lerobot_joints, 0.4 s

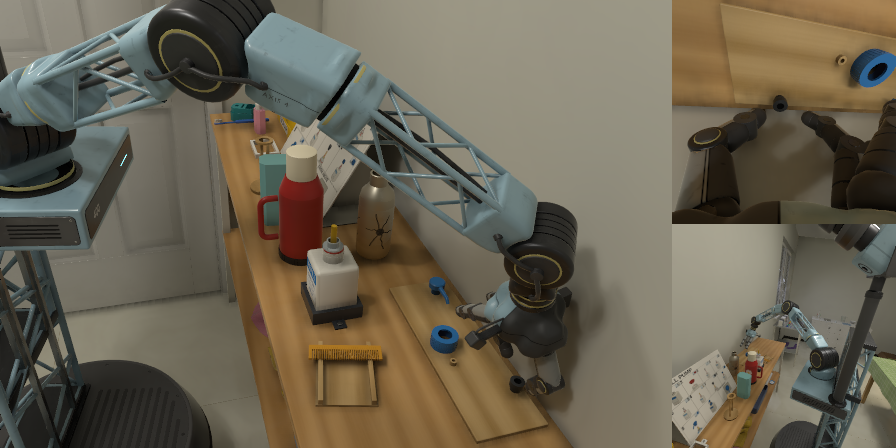R joints 38 60 21 66 -4 50 -132, 871 -334 66, 19 19 -96, -29 95 13, 48, tips 0 -37 176, 30 124 157, 0 35 178, -30 124 157. Torso joints 495. Base. Camera 500 -932 714, 10 84 -53, 100 -9 4
{"j1.pos": 38.2, "j2.pos": 60.2, "j3.pos": 21.4, "j4.pos": 66.4, "j5.pos": -4.4, "j6.pos": 50.4, "j7.pos": -131.5, "grip.pos": 31, "thumb_x.pos": 0.0, "thumb_y.pos": -36.6, "thumb_z.pos": 176.0, "index_x.pos": 30.3, "index_y.pos": 124.3, "index_z.pos": 157.1, "middle_x.pos": 0.0, "middle_y.pos": 34.6, "middle_z.pos": 178.4, "ring_x.pos": -30.3, "ring_y.pos": 124.3, "ring_z.pos": 157.1, "t1.pos": 495.2, "forward.pos": 0.0, "left.pos": 0.0, "turn_left.pos": 0.0}

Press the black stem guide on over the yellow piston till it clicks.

{"j1.pos": 38.1, "j2.pos": 60.7, "j3.pos": 21.4, "j4.pos": 66.4, "j5.pos": -4.6, "j6.pos": 49.6, "j7.pos": -131.7, "grip.pos": 32, "thumb_x.pos": 0.0, "thumb_y.pos": -36.8, "thumb_z.pos": 175.9, "index_x.pos": 30.3, "index_y.pos": 124.2, "index_z.pos": 157.9, "middle_x.pos": 0.0, "middle_y.pos": 34.7, "middle_z.pos": 178.4, "ring_x.pos": -30.3, "ring_y.pos": 123.8, "ring_z.pos": 157.8, "t1.pos": 495.2, "forward.pos": 0.0, "left.pos": 0.0, "turn_left.pos": 0.0}
